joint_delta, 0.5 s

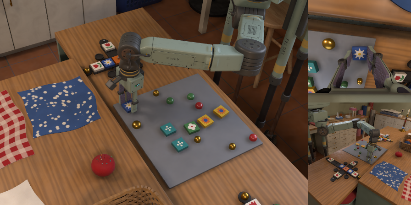R joints -38 103 88 88 77 93 -42, 778 -70 31, 0 0 -100, -16 -99 0, 39. Torso joints 553. Camera 1446 625 1054, -52 -45 -73, -70 72 5

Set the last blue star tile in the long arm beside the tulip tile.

R499508492503492507496491
